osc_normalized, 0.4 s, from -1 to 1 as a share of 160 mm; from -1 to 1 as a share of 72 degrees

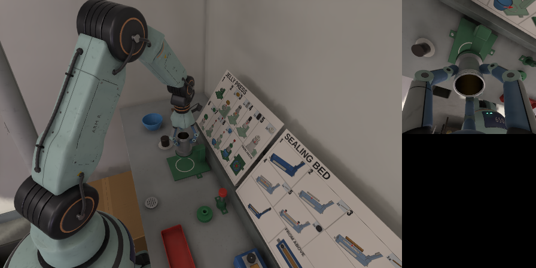R 391 250 926, -1 0 -100, -26 -97 0, 46, tips 0 -31 146, 28 14 146, -26 18 146. Base. Camera 104 -390 1571, 38 65 -66, 87 -49 1

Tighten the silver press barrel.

[0.000, 0.000, 0.060, 0.000, 0.000, 0.000, 0.21, 0.000, -0.144, 0.040, 0.182, 0.069, 0.064, -0.151, 0.128, 0.064, 0.000, 0.000, 0.000]
